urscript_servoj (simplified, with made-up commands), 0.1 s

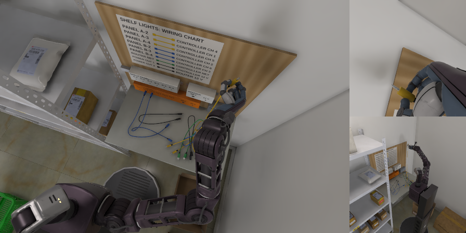R joints 129 61 -77 79 64 -67 139, 562 -387 1510, 92 39 11, 39 -82 -41, 2, tips 15 29 91, 16 48 92, 5 38 54, -9 36 48, -18 35 44. Torso joints 694. Base. Camera 250 -314 1977, 31 10 -94, 31 -95 1
servoj([2.2580, 1.0591, -1.3504, 1.3733, 1.1095, -1.1726, 2.4292])
rq_move(250)
set_thumb([0.015, 0.029, 0.091])
set_index([0.016, 0.048, 0.092])
set_middle([0.005, 0.038, 0.054])
set_ring([-0.009, 0.036, 0.048])
set_little([-0.018, 0.035, 0.044])
set_torso([0.694])
set_base([0.000, 0.000, 0.0000])

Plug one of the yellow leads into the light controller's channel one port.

servoj([2.2680, 1.0294, -1.3272, 1.3289, 1.0906, -1.1681, 2.4791])
rq_move(255)
set_thumb([0.016, 0.033, 0.089])
set_index([0.016, 0.044, 0.090])
set_ring([-0.009, 0.035, 0.048])
set_base([0.000, 0.000, 0.0002])
